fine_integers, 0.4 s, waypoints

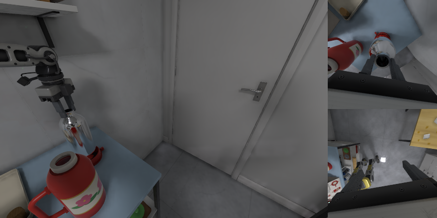R 345 -397 529, 0 0 -100, 0 -100 0, 110. L 425 517 297, 0 0 -100, 96 27 0, 41. Base. Head 16 31. Camera 127 25 564, 82 24 -52, 28 -96 0
34517,-39662,52946,-31409,1,-1,11000,42509,51697,29679,19018,24995,26,4106,0,0,0,2837,5420

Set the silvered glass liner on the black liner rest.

34484,-39690,52942,-31402,4,-3,11000,42540,51752,29230,19022,24989,59,3510,-27,1,1,2829,5420
